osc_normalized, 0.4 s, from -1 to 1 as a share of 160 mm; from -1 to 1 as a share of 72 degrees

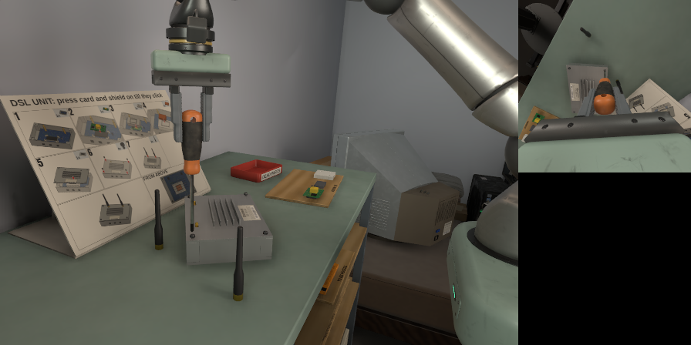R 548 202 225, 0 0 -100, 70 71 0, 31. Base. Camera 228 651 322, 39 -88 -28, -91 -42 4

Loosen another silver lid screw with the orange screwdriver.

[-0.007, 0.002, -0.001, -0.001, 0.000, -0.708, 0.60, 0.000, 0.000, 0.000]
